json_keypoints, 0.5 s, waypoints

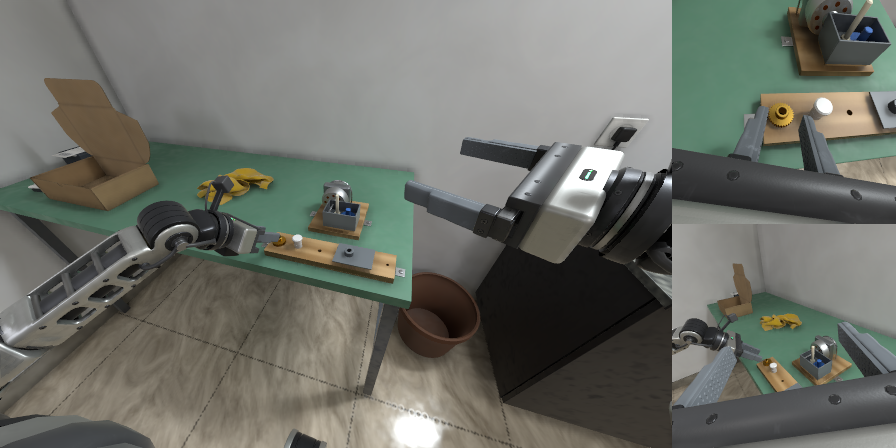R 387 -24 302, 51 86 -7, 85 -50 15, 110. L 446 294 70, 75 -19 -64, -24 -97 0, 34. Camera 122 26 411, 75 23 -62, 30 -95 0
{"right": {"points": [325.4, -126.5, 310.0, 331.5, 8.6, 291.9, 442.4, -56.4, 311.3]}, "left": {"points": [356.5, 316.7, 146.1, 439.7, 267.9, 69.7, 452.8, 320.7, 69.7]}}

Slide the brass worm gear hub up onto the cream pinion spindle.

{"left": {"points": [383.5, 309.0, 120.5, 466.6, 260.3, 44.0, 479.7, 313.1, 44.0]}}
